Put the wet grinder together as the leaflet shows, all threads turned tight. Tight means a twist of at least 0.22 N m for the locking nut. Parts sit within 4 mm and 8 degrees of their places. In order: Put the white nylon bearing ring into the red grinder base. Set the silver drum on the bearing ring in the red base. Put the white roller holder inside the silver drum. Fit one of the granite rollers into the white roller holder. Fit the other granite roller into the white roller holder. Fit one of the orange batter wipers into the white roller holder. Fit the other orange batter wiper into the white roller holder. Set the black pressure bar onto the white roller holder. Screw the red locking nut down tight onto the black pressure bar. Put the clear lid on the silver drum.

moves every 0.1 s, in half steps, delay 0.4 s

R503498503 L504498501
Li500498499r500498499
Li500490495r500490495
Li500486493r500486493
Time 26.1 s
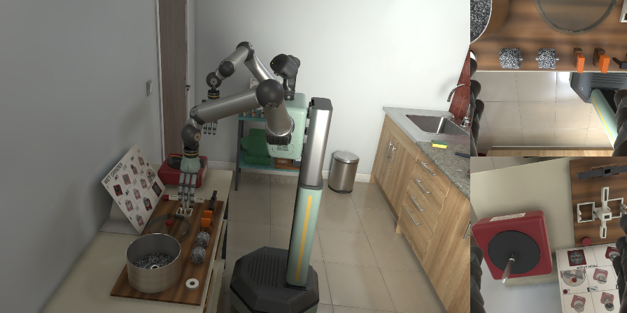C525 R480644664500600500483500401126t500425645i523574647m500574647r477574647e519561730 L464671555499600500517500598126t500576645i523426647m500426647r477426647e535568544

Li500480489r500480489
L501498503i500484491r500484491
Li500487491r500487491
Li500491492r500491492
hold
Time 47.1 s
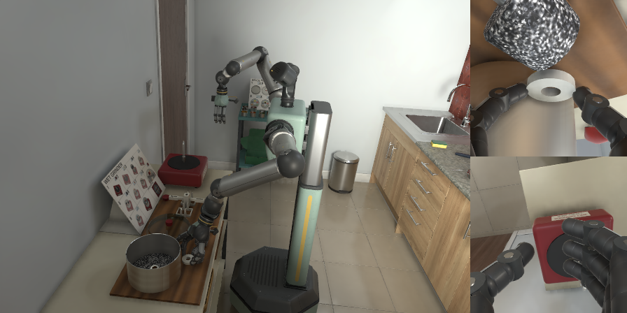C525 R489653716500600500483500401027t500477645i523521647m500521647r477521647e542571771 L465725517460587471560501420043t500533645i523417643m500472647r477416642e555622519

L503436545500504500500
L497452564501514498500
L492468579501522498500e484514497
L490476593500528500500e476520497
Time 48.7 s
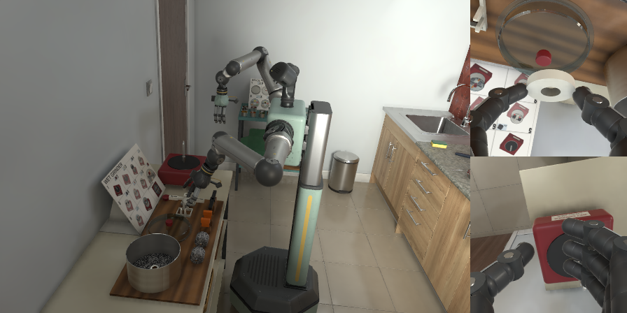C525 R489653716500600500483500401027t500477645i523521647m500521647r477521647e542572770 L459695577451587496510501401043t500533645i523414641m500472646r477414640e537632520

L499498516500504500500e484506505
Re496500501 L500496515500504500500e486492504
L500494515500504500500e488490505
Re498502499 L499492516500504500500e486490506
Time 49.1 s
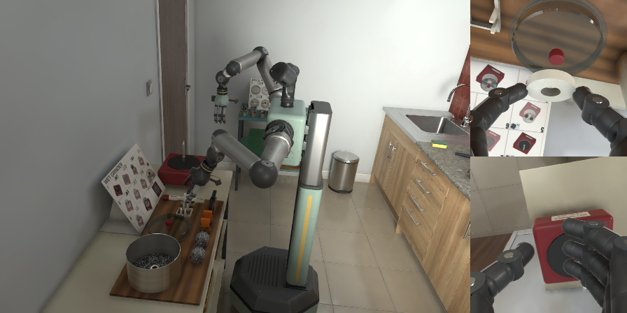C525 R489653716500600500483500401027t500477645i523521647m500521647r477521647e542572770 L459695580451587498507501400043t500533645i523414641m500472646r477414640e533634521

L501492517500506500500
L501494517
L500494515498504499500
L500496515498504499500
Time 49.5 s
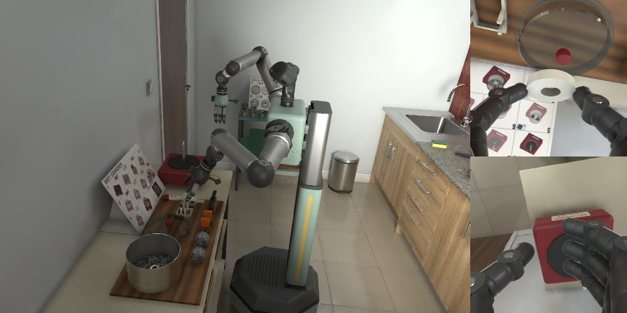C525 R489653716500600500483500401027t500477645i523521647m500521647r477521647e542571771 L458694583451587499504501400043t500533645i523414641m500472646r477414640e531634522

L500496515500504500500
L500494521500506500500
L495488551500514500500e461488517
L488482584499524502500e434476530
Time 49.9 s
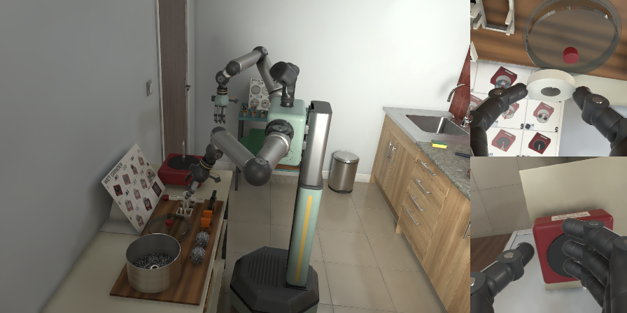C525 R489653716500600500483500401027t500477645i523521647m500521647r477521647e542571771 L458694586451587500501501400043t500533645i523414641m500472646r477414640e528633523

L485478600500528500500e423470539
L487478601500530500500e430460543
L487478603500530500500e433448548
L486480598500530500500e440446552
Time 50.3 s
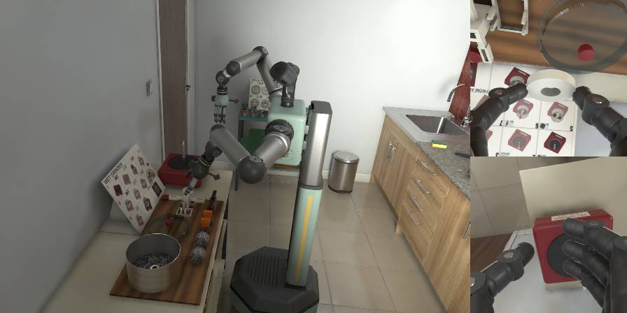C525 R489653716500600500483500401027t500477645i523521647m500521647r477521647e542571771 L456692594451587504492501400043t500533645i523414641m500472646r477414640e522632525

L486480598500530500500
L485478600502530501500
L485480600502530501500
L485480600502530501500
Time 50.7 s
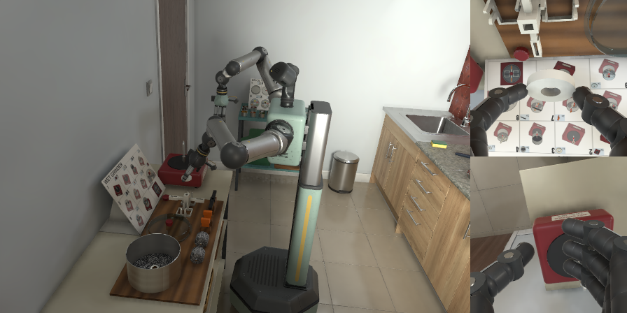C525 R489653716500600500483500401027t500477645i523521647m500521647r477521647e542572771 L453688616453587514471500404043t500533645i523414641m500472646r477414640e506623535

L485480600500530500500e452478567
L485478600500530500500e455478570
L486478598502530501500e461482570
L486480598502530501500e463488570
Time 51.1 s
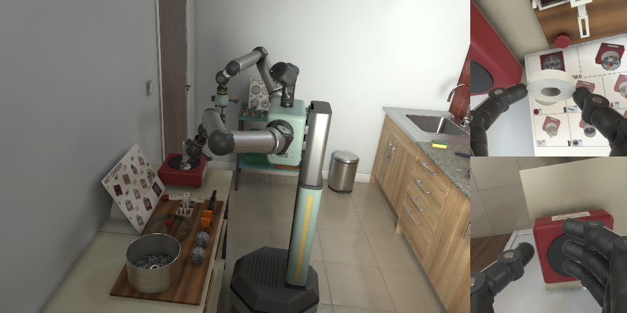C525 R489653716500600500483500401027t500477645i523521647m500521647r477521647e542572771 L449684638458587525450500413043t500533645i523414641m500472646r477414640e494616547

L486480598499530502500
L485478600500530500500
L485478600502528501500
L486480598502528501500
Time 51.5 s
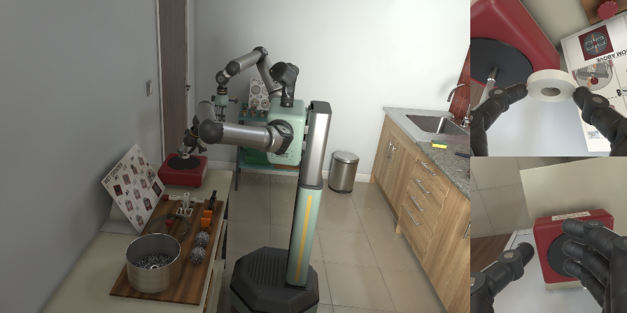C525 R489653717500600500483500401027t500477645i523521647m500521647r477521647e542572771 L446680659465588533432501426043t500533645i523414641m500472646r477414640e484612562

L486486590502526501500
L487492580502524501500e487494569
L489498574501522503500
L492500567499520502500
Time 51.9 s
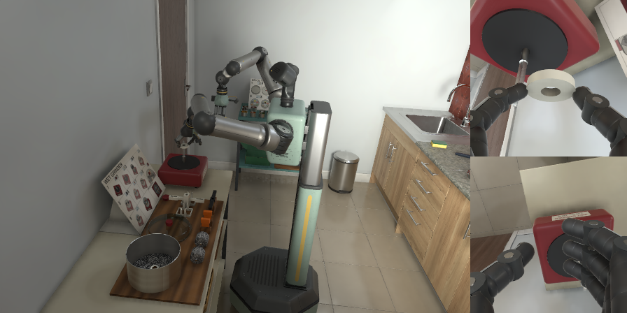C525 R489653717500600500483500401027t500477645i523521647m500521647r477521647e542572771 L442676682473588540418501443043t500533645i523414641m500472646r477414640e477609578

L494504553500516500500
L497504537502510501500
L500502519502506501500
hold
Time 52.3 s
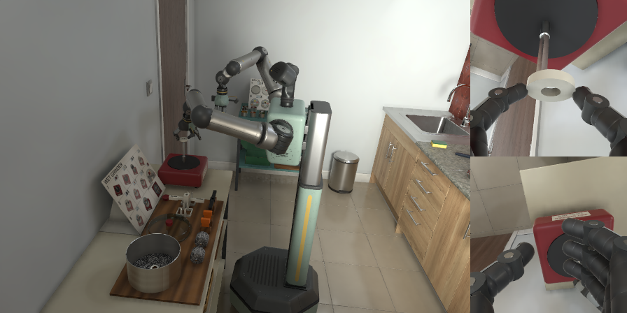C525 R489653717500600500483500401027t500477645i523521647m500521647r477521647e542572771 L439675699480588544409500459043t500533645i523414641m500472646r477414640e474608594

L501498496
hold
hold
hold
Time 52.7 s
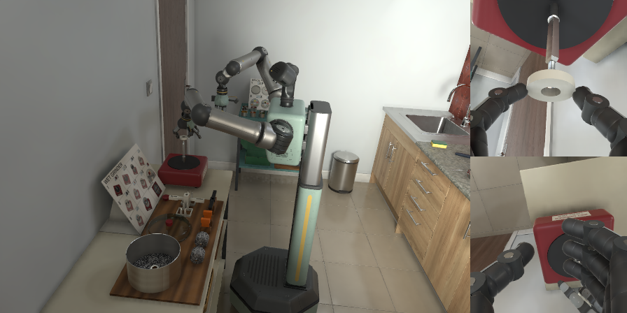C525 R489653717500600500483500401027t500477645i523521647m500521647r477521647e542572771 L438676707484587546406501466043t500533645i523414641m500472646r477414640e473609602

L503498497
L504498495
hold
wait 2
L501514503499500502500
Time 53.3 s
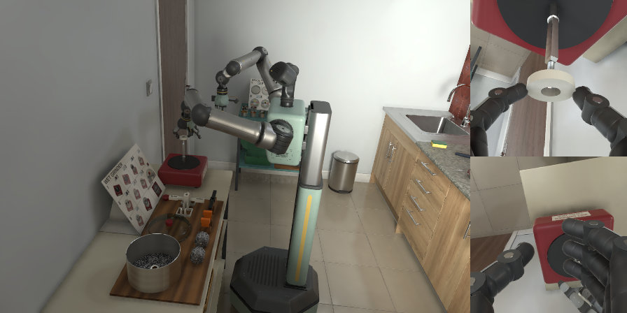C525 R489653717500600500483500401027t500477645i523521647m500521647r477521647e542572771 L438676706484587546406501466043t500533645i523414641m500472646r477414640e473609602

L501528504501500504500
L501534503
L501534498
L503536497
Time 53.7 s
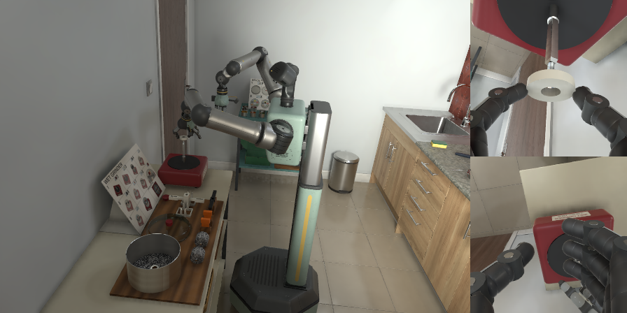C525 R489653717500600500483500401027t500477645i523521647m500521647r477521647e542572771 L438676706483587546406500465043t500533645i523414641m500472646r477414640e473609602

L503538499
L503554499
L501568498
L501566498e494532505
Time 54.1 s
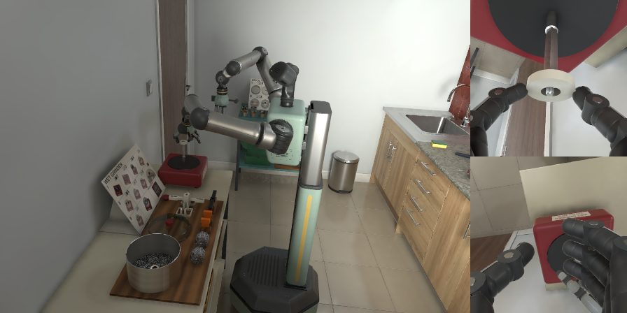C525 R489653717500600500483500401027t500477645i523521647m500521647r477521647e542572771 L438684707482587546406499465043t500533645i523414641m500472646r477414640e472613602

L503554499
L503530499
hold
hold
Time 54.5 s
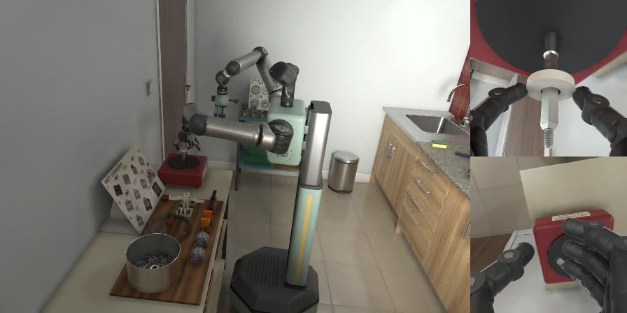C525 R489653717500600500483500401027t500477645i523521647m500521647r477521647e542572771 L438696707482587546406499465043t500533645i523414641m500472646r477414640e470620602

hold
L503510499500502500500
L503522499
L503530499
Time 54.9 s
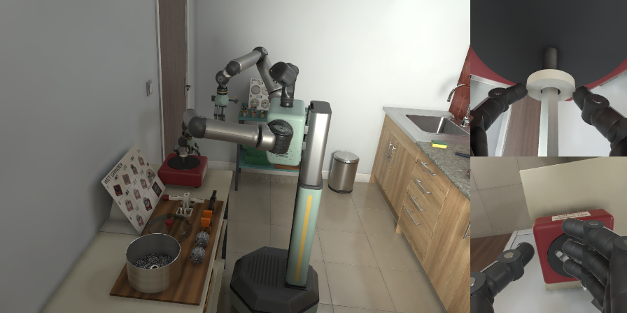C525 R489653717500600500483500401027t500477645i523521647m500521647r477521647e542572771 L438702707482587546406499465043t500533645i523414641m500472646r477414640e470623603

L503532499
L503534499
L501532498499500502500
L501518498
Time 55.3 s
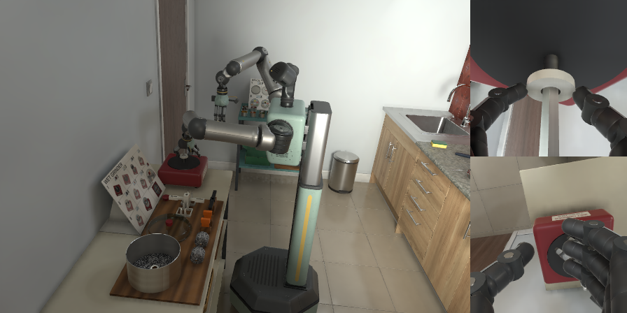C525 R489653717500600500483500401027t500477645i523521647m500521647r477521647e542572771 L438705707482587546406499466043t500533645i523414641m500472646r477414640e469625603

hold
L503502497
hold
Lt500496499m500505499
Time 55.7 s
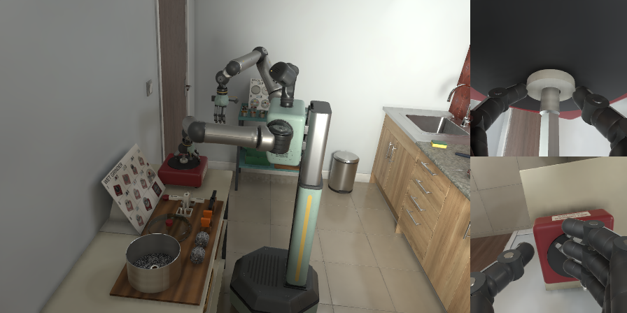C525 R489653717500600500483500401027t500477645i523521647m500521647r477521647e542572771 L438712707482587546406498466043t500533645i523413640m500472646r477414640e469629604

Lt500499500m500502500
Lt500501500i500499500m500499500
Li500499500
Lt500501500i500501500m500499500
Lt500501500i500500499m500499500
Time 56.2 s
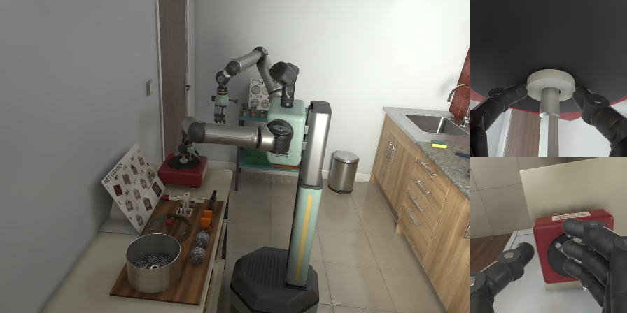C525 R489653717500600500483500401027t500477645i523521647m500521647r477521647e542572771 L438712707483587546406499466044t500533645i523413640m500472646r477414640e469630604

Lt500504500m500497500
Lt500506500i500495497m500493500r500495497
Lt500505500i500492496r500491494
Lt500502500i500486491r500490494
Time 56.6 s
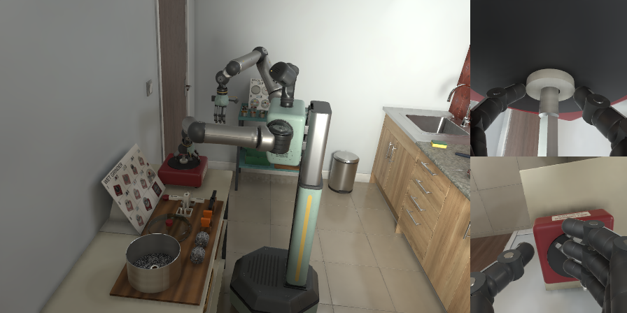C525 R489653717500600500483500401027t500477645i523521647m500521647r477521647e542572771 L438712707483587546406499466046t500534645i523413640m500470647r477414640e469630604

Li500488491r500492494
Li500493494m500497500r500494496
L501496496i500498498r500494495
L507486485i500498498r500494496
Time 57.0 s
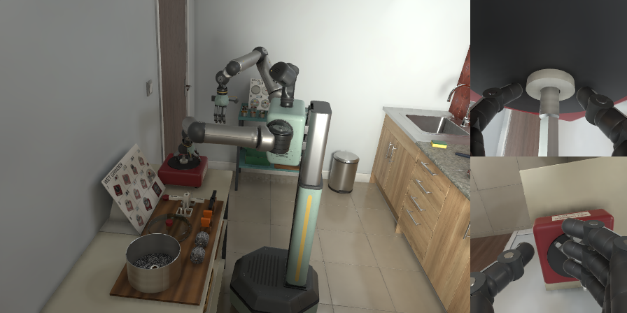C525 R489653717500600500483500401027t500477645i523521647m500521647r477521647e542572771 L438713707482587546406499466055t500538645i523408637m500466647r477411638e469630604

L513472473
L518460455
L522458444m500501500
L519466453
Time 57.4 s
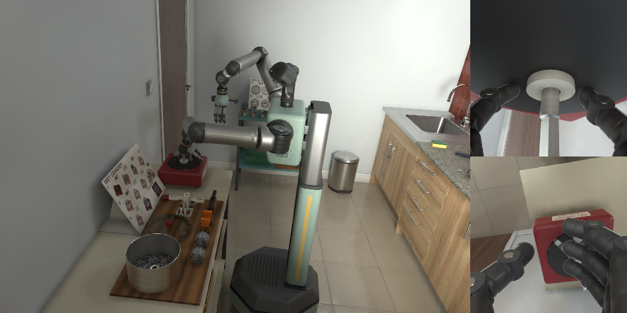C525 R489653717500600500483500401027t500477645i523521647m500521647r477521647e542572771 L438713707482587546406498466058t500538645i523399631m500463647r477401632e469630603

L515478467
L509488486
hold
L502498501
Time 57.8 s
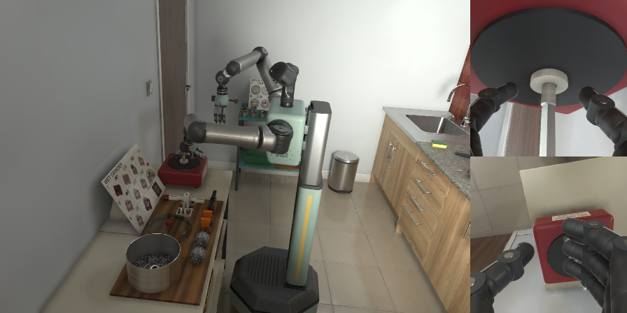C525 R489653717500600500483500401027t500477645i523521647m500521647r477521647e542572771 L441706698482587546406498466058t500538645i523399631m500462647r477397629e470626594

hold
Lt500501500m500499500
Lt500506502i500502501m500494501r500504503
Lt500518504i500511508m500483503r500513510
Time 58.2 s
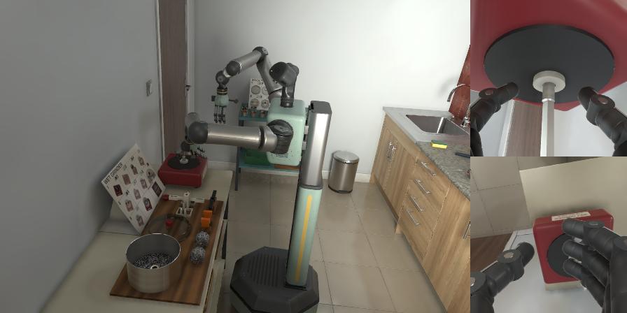C525 R489653717500600500483500401027t500477645i523521647m500521647r477521647e542572771 L443703694482587546406498466058t500538645i523399631m500463647r477397629e471624589

Lt500526503i500516511m500475502r500520514
Lt500529500i500518511m500469499r500524514
Lt500521498i500512506
Lt500513497i500505502r500511505
Lt500508497
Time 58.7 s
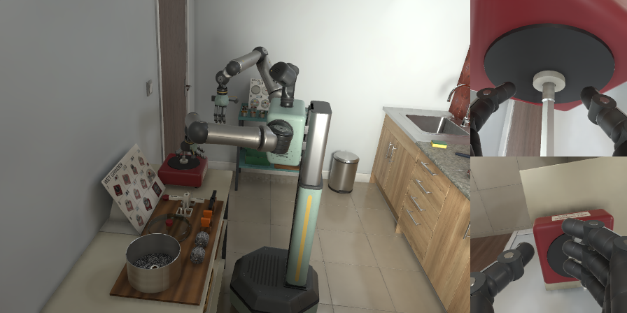C525 R489653717500600500483500401027t500477645i523521647m500521647r477521647e542572771 L443703694482587546406498466069t500544647i523404635m500457648r477401633e471624590

Li500496497m500498499
hold
Li500495497 B500505502
Li500495497 B500515506
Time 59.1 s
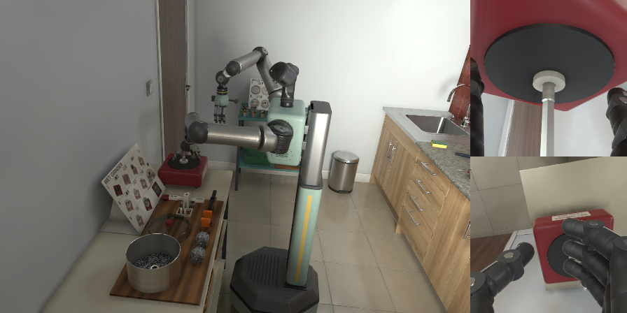C525 R489653717500600500483500401027t500477645i523521647m500521647r477521647e542572771 L443703694482587546406498466125t500570647i523426648m500428647r477424646e471624590

Li500495497 B501526510
Li500495497 B501536514
Li500495497 B500545517
Li500495496 B500553521
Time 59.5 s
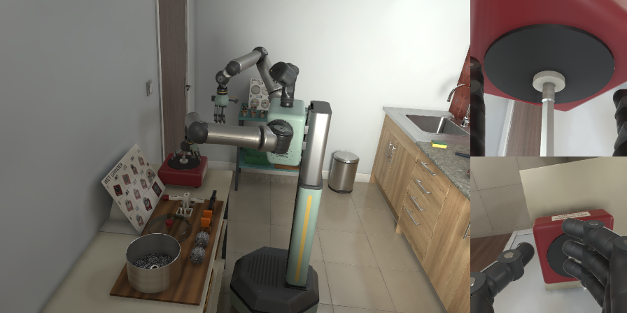C525 R489653716500600500484499401027t500477645i523521647m500521647r477521647e542572770 L443703694482587546406498466126t500575645i523427649m500426647r477425647e471624589

B500559523
Li500496497 B500564525
Li500500499 B500566526
B500568527
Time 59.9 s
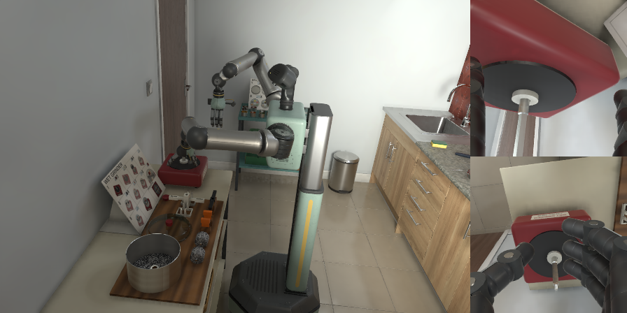C525 R484653698500600500488500401027t500477645i523521647m500521647r477521647e535571753 L439703673480587545407498462126t500575645i523428649m500426646r477425647e471624569

B500567526
Li500501500 B501566526
B501561524
B500554521
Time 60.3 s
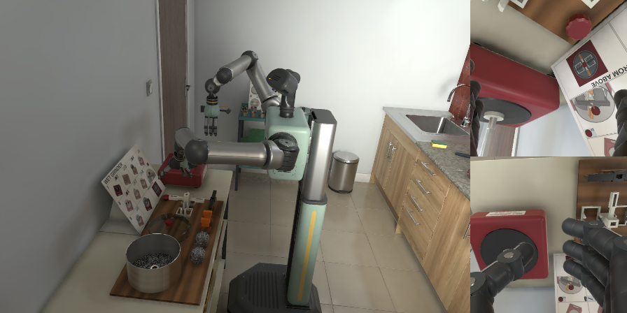C525 R478653664500600499495499400027t500477645i523521647m500521647r477521647e524572723 L434703636477587543410498456126t500575645i523424646m500426646r477425647e474624535

B500549519
B501539516
B501531513
B500521508
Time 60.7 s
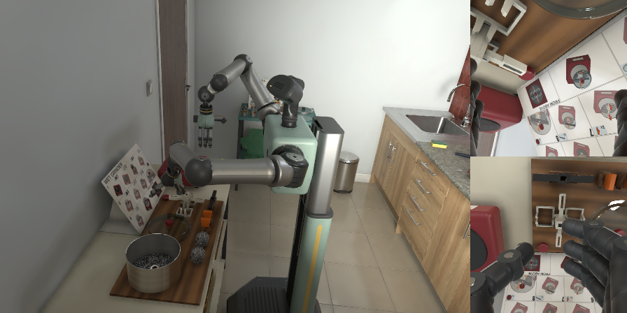C525 R473653627500600500503500400027t500477645i523521647m500521647r477521647e515572691 L432703596473587542414498449126t500576645i523426647m500426646r477425647e479624499

B500510503
hold
hold
hold
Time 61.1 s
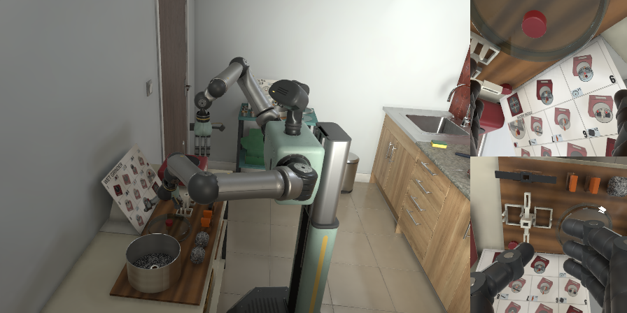C525 R472653603500600500508500400027t500477645i523521647m500521647r477521647e510572669 L432703571471587540417498445126t500576645i523426646m500426646r477425647e484624477

hold
hold
hold
hold
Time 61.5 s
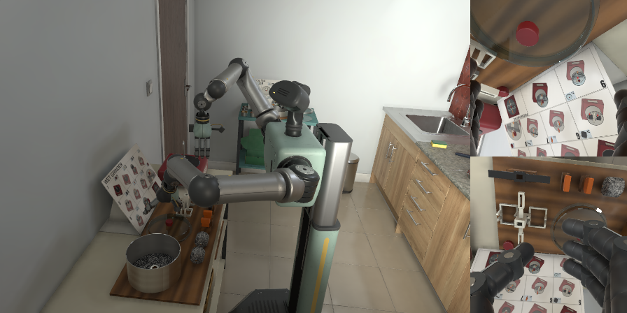C525 R472653602500600500508500400027t500477645i523521647m500521647r477521647e510572667 L432703568471587540417498444126t500576645i523426646m500426646r477425647e485624474

hold
R491514481499498502500 L505496470495486496500t500499500i500501500m500501500r500501500
R476530455500496506500 L508494435492472493500t500495500i500505500m500504500r500505500
R463544430500496508500 L509490404489460488500t500492500i500508500m500508500r500508500
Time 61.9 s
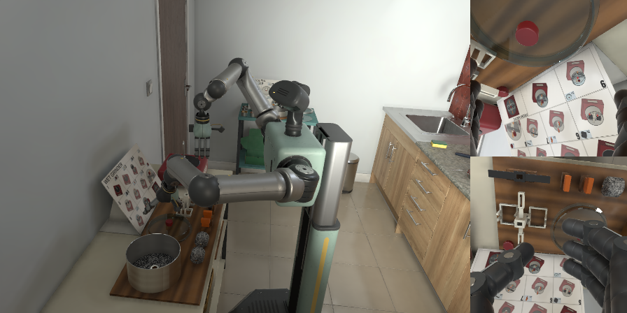C525 R472653601500600500508500400027t500477645i523521647m500521647r477521647e510572667 L432703568471587540417498444126t500576645i523426646m500426646r477425647e485624474

R455552415499494510500 L512490382486452485500t500490500i500510500m500510500r500510500
R452558407498494512500e440516416 L511488371486446483500t500489500i500510500m500511500r500510500e525474466
R453560410498494512500e446518412 L510490373488444479500t500491500i500511500m500511500r500511500e525476468
R453560410496494511500e448526412 L512488374490444478500t500493500i500511500m500511500r500511500e525466472
